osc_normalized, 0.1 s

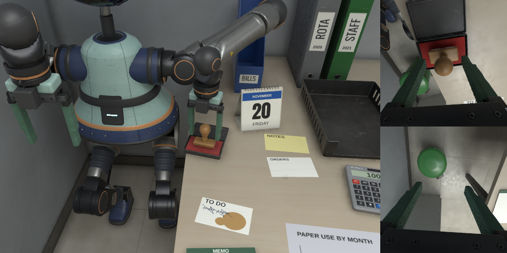R 483 6 228, 0 0 -100, 0 100 0, 80. L 245 302 62, 0 0 -100, 26 97 0, 66. Camera 937 313 636, -78 -6 -62, -8 100 0

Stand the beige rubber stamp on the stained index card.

[0.000, 0.000, 0.000, 0.000, 0.000, 0.000, -1.00, 0.000, 0.000, 0.000, 0.000, 0.000, 0.000, -1.00]
